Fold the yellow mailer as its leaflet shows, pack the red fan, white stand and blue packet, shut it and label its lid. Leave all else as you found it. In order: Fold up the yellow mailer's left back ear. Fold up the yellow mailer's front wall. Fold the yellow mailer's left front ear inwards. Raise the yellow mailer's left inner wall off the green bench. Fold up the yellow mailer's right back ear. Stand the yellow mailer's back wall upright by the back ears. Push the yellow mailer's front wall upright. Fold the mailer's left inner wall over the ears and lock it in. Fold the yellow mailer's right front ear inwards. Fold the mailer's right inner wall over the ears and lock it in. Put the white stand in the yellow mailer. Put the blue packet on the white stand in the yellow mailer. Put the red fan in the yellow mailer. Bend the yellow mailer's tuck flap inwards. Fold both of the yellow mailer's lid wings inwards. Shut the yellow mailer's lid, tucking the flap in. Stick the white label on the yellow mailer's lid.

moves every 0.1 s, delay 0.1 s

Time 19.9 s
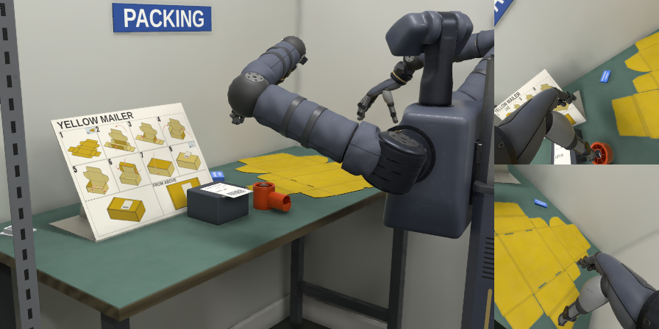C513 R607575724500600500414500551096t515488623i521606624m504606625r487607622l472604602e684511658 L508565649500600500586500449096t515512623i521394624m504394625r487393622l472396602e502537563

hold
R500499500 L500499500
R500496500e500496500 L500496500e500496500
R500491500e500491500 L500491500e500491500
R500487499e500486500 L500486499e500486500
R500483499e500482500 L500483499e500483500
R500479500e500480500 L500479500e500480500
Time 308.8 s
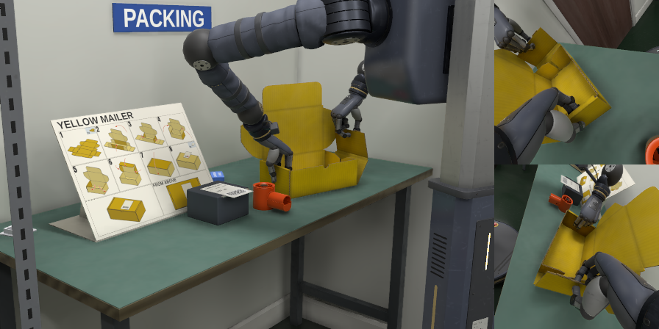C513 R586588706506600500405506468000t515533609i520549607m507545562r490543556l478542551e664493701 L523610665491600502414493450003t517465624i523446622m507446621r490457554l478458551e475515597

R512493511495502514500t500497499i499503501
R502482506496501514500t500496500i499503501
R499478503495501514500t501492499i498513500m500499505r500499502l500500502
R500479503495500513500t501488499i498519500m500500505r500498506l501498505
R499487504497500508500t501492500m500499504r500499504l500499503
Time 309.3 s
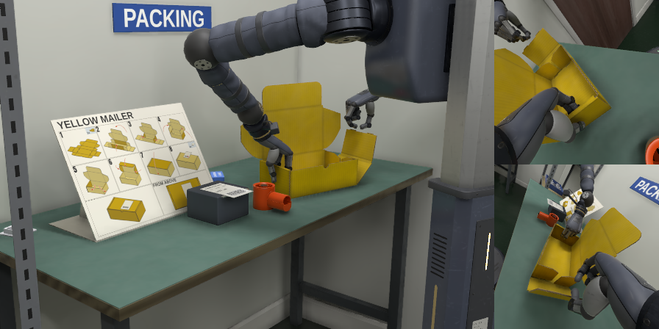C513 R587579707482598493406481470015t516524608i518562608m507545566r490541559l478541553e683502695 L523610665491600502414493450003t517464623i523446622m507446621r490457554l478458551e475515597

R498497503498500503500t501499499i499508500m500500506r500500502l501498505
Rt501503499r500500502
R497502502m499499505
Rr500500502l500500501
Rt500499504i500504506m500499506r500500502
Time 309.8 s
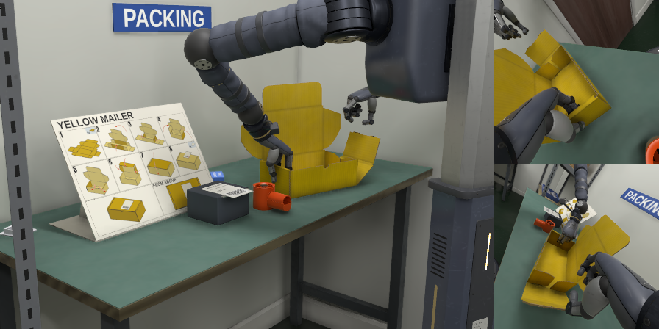C513 R587577708480598491407478470019t517523607i517570608m506543574r490541563l478539558e684503695 L523610665491600502414493450003t517464623i523446622m507446621r490457554l478458551e475515598

Rt501490513i500515515m499505523r500500502
Rt502476517i501527516m499528544r500500502
Rt501470511i506525509m500552542l501500501
Rt498478503i505514501m501551524r500500501
Rt497490499i505508499m501535506r500499501
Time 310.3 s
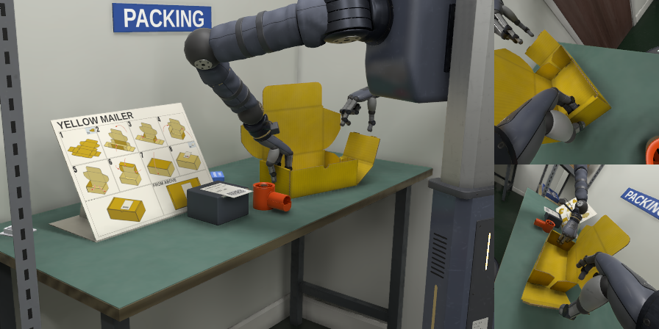C513 R587577708480598491407478470088t518493624i521601625m505590625r490541565l479539559e684503695 L523610665491600502414493450003t517464623i523446622m507446621r490457554l478458551e475515598

Rt497495499m501516500
hold
hold
R512498503498503506500t500504501i500492501m500495500
R525495504497505511500t500512501i500485501m500487500
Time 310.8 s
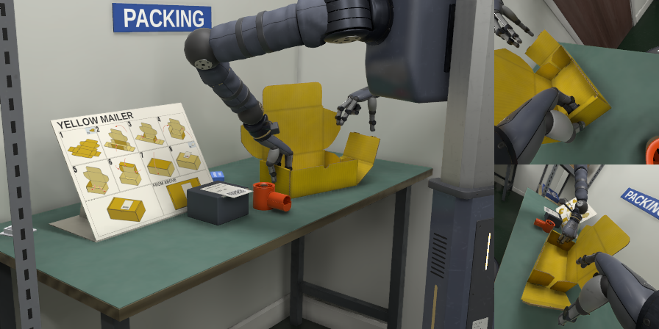C513 R589577708476597491407475472096t515489623i524603625m506605625r490540566l479539559e687504693 L523610665491600502414493450003t517464623i523446622m507446621r490457554l478458551e475515597

R533498505496507514500t500515501i500486500m500487500
R531503507496509516500t500513500i500489500m500488500
R527510510497510515500t500504500m500495500
R524515511498511514500t500505500m500495500
R521519511499512514500t500507500i500497500m500498500
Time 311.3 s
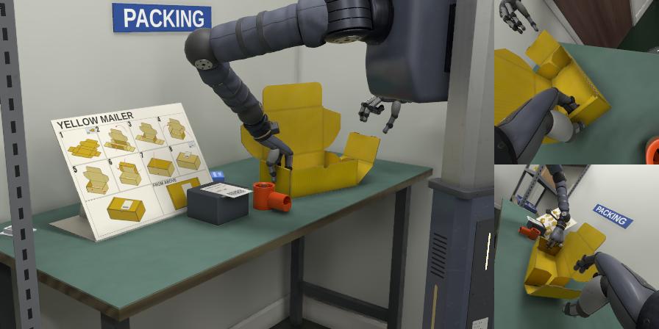C513 R605578711449586493415449489067t515505624i524586625m506589625r490540566l479539559e705513680 L523610665491600502414493450003t517464623i523446622m507446621r490457554l478458551e475515597

R520522512499512514500t501519499i499492500m500492499r500501498l500500498
R517528510498511514500t500505500i500497500m500497500r500501500l501500500
R512534507499509514500t500495500i500503500m500500501r500500501l500500501
R502541502500506512500
R493542498500503509500
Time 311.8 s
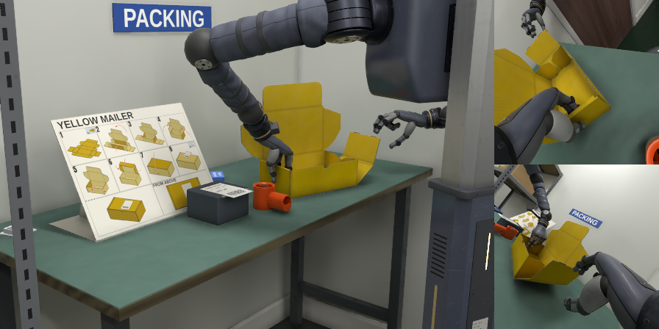C513 R612595714427568503432427504061t515510624i523585625m506585626r490540566l479539560e705528673 L523610665491600502414493450003t517464623i523446622m507446621r490457554l478458551e475515597

R483529491500501506500
R476513485
R473500484
R473493485500499498500e501497503
R474490486500498497500
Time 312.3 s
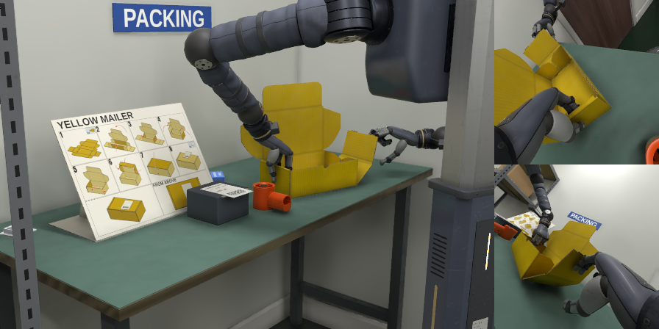C513 R600598705425566503434425504062t515509624i523585625m506585626r490540566l479539560e701535672 L523610665491600502414493450003t517464623i523446622m507446621r490457554l478458551e475515597

R474489488500497496500
R472490489499493495500
R470492489499488495500i501500500
R470496490500485497500
R470501491500484498500
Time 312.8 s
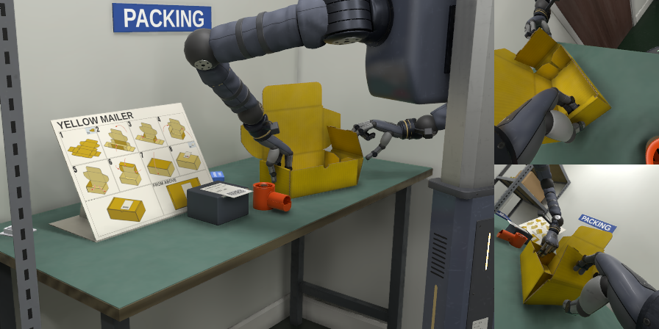C513 R587594698430571491429430493062t515508624i524585625m506585626r490540566l479539560e694533679 L523610665491600502414493450003t517464623i523446622m507446621r490457554l478458551e475515597

R473504493499484499500
R477505496499483499500
R482505499501482497500
R484506500502483494500i500501500
R485509499504486491500
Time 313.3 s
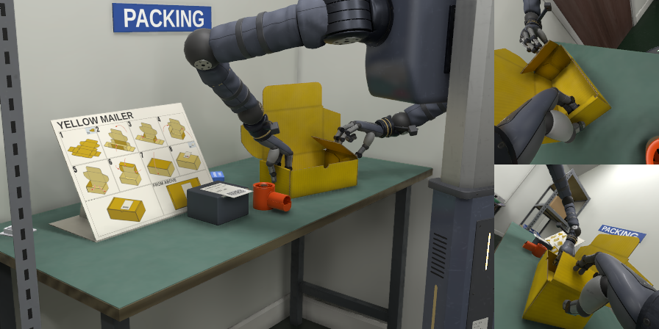C513 R577596695440574471432433470062t515508624i524585625m506585626r490540566l479539560e677533689 L523610665491600502414493450003t517464623i523446622m507446621r490457554l478458551e475515597

R485512498506490488500
R486514497507494485500m500501500
R488516496508496484500
R491515497508497486500
R493511498507496489500m500500499
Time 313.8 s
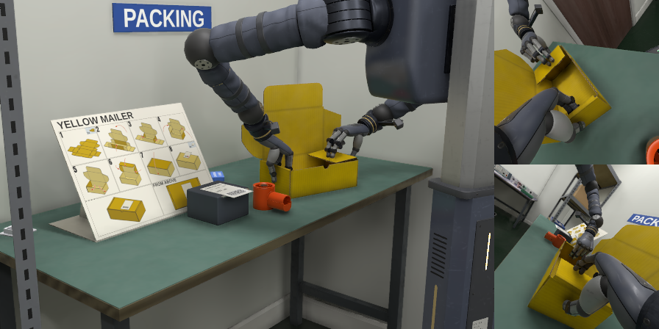C513 R572603692464590476423456453064t515507624i524586625m506586625r490540566l479539560e665526695 L523610665491600502414493450003t517464623i523446622m507446622r490457554l478458551e475515598

R494507500504497493500t500501500
R496504501m500499500
Rt499502500i499499500
Rt499503500
hold
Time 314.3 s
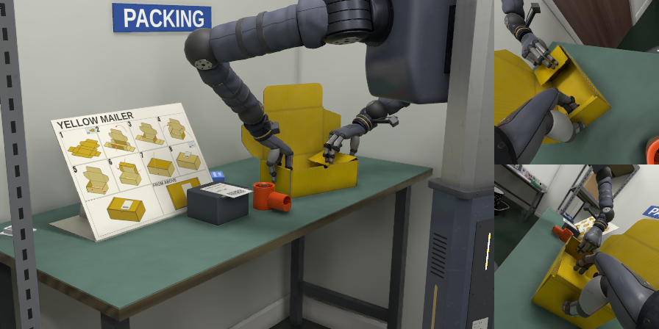C513 R572604692470593479422463450065t515506624i523586625m506586625r490540566l479539560e663523696 L523610665491600502414493450003t517464623i523446622m507447622r490457554l478458551e475515598

Rt500504500
Rt500506500i500498500m500498500
R499503502501500498500t501509500i500496500m500496500r500500499l500500499
R500505503502500495500r500500498l500500498
R499505504503499494500t501508500i500496500m500496500
R499504503503499494500t501507500i500495500m500495499r500500498
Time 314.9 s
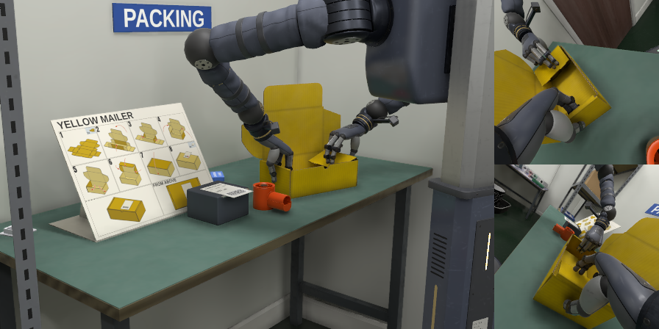C513 R573605692474595481421468449058t515511624i523583625m506584625r490540565l478539558e661521697 L523610665491600502414493450003t517464623i523446622m507446622r490457554l478458551e475515598

R499504503503500494500i500495500m500495499l501500499
R499504502504500494500t500506500i500495500m500495500
R499504502503500495500t500506500i500495500m500496500
R499503503502500496500t501506500m500496500
R499503503502500496500t501507499i500496499
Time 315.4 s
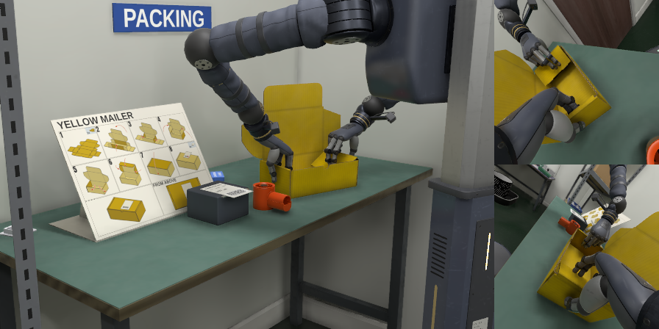C513 R574606693483598487418479446048t515515624i523578626m506579625r490540563l479539557e658516699 L523610665491600502414493450003t517464623i523446622m507446622r490457554l478458551e475515598

R500503503502500497500t501507499i500495499m500496499
R500502503t501508499i500495499m500495499
R500502503t501508499i500495499m500495499r500501499l500501499
R501502504499500500500t501509499i499494500m500495500
R501502504498500501500t501509499m500495500
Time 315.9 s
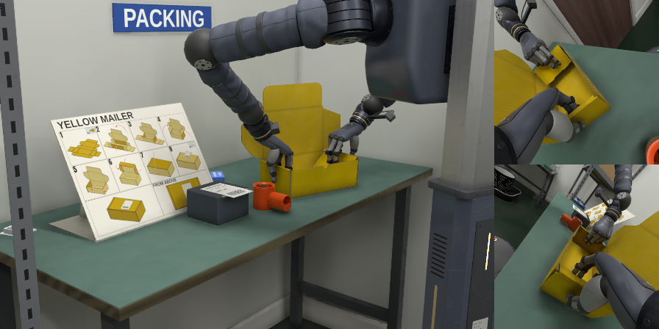C513 R575606694486598489418482446039t515521624i524574625m506575624r490541563l479540557e658515699 L523610665491600502414493450003t517464623i523446622m507446622r490457554l478458551e475515597

R501502504t501508499i499494500m500494499r500500499
R501502504499500501500i500494499m500494499
R500502503499500501500t500503499i500496499m500496499
Rr500500501
Rt500503500i500496500m500496500
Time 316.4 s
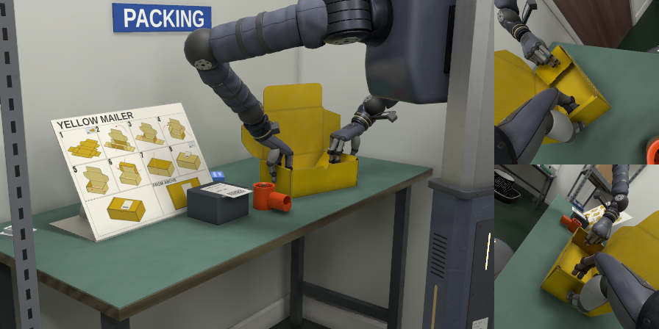C513 R575606694484598487418480446033t515524623i523572625m506572625r490541562l479540556e660516699 L523610665491600502414493450003t517464623i523446622m507446622r490457554l478458551e475515598

hold
Rm500496499
Rt500504500i500495499m500495499
Rt500505499i500495499l500499501
R499505502499500500500 L497519494
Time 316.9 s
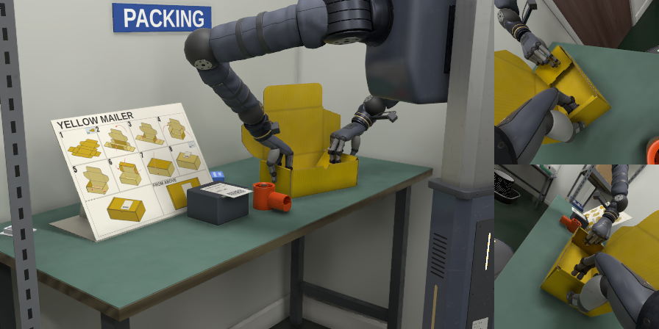C513 R575606694484598487418480446030t515525624i524570625m506570625r490541563l479540557e660516699 L523610665491600502414493450003t517464623i523446622m507446622r490457554l478458551e475515598

R499508502499501501500t500505499i499495499 L497518494
R500512502 L497516494
R500515502500500499500t500506499 L497515494
R501518502500500497500t501508499 L497515494
R501521502500500496500
